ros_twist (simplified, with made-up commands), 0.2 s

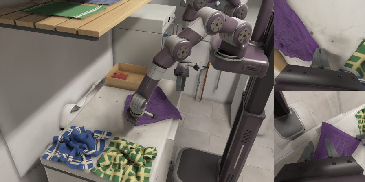R 269 92 107, -6 48 -88, 28 85 44, 40. L 438 400 41, 22 -35 -91, 16 93 -32, 4. Base. Camera 138 1237 812, 28 -79 -54, -94 -34 2

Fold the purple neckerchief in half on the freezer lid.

right_twist: {linear: {x: 0.033, y: 0.068, z: 0.007}, angular: {x: -0.35, y: 0.32, z: -0.14}}
right_gripper: {position: 0.040}
left_twist: {linear: {x: 0.063, y: 0.021, z: 0.008}, angular: {x: 0.21, y: -0.10, z: -0.06}}
left_gripper: {position: 0.006}
cmd_vel: {linear: {x: 0.000, y: 0.000}, angular: {z: 0.00}}
